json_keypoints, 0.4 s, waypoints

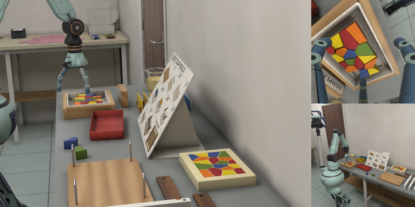R 353 84 104, 0 -1 -100, -43 90 -1, 136, tips 0 -76 147, 66 38 147, -65 38 147. Base. Camera 209 -2023 586, 21 94 -26, 97 -23 -3
{"arm": {"points": [352.7, 84.8, 223.6, 386.5, 13.7, 104.2, 319.5, 154.2, 103.0], "thumb": [0.0, -76.3, 147.0], "index": [65.5, 37.9, 147.2], "middle": [-65.4, 37.7, 147.0]}, "base": [0.0, 0.0, 0.000]}

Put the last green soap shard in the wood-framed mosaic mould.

{"arm": {"points": [348.5, 25.8, 247.0, 365.6, -36.4, 127.5, 332.2, 86.6, 126.6], "thumb": [0.0, -64.2, 146.9], "index": [51.3, 29.8, 147.2], "middle": [-51.2, 29.7, 147.1]}}
